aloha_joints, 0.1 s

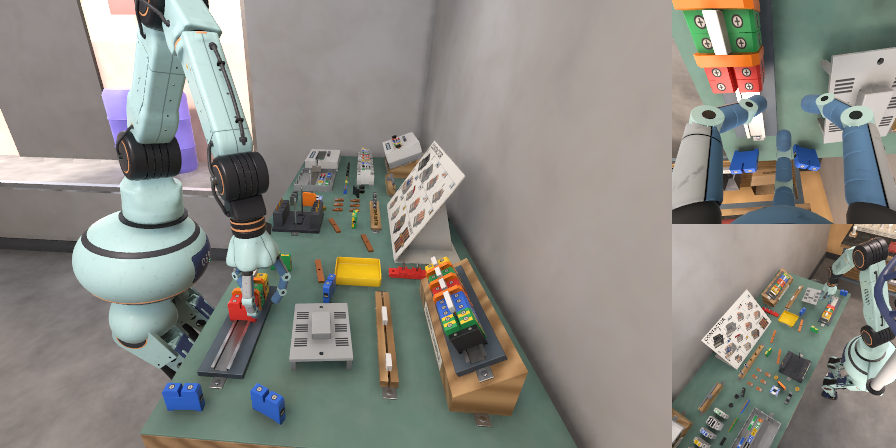R joints 49 23 119 13 30 -21, 272 -335 910, 5 -5 -100, 77 -63 7, 42, tips 0 -29 147, 25 14 147, -26 15 147. Torso joints 272. Base. Camera 369 -856 1328, 8 90 -44, 100 -8 1
[0.861, 0.399, 2.070, 0.227, 0.521, -0.361, 0.29, 0.000, -0.029, 0.147, 0.025, 0.014, 0.147, -0.026, 0.015, 0.147, 0.272, 0.000, 0.000, 0.000]

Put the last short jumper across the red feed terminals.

[0.826, 0.464, 1.930, 0.191, 0.594, -0.287, 0.16, 0.000, -0.019, 0.146, 0.016, 0.009, 0.145, -0.016, 0.010, 0.145, 0.272, 0.000, 0.000, 0.000]
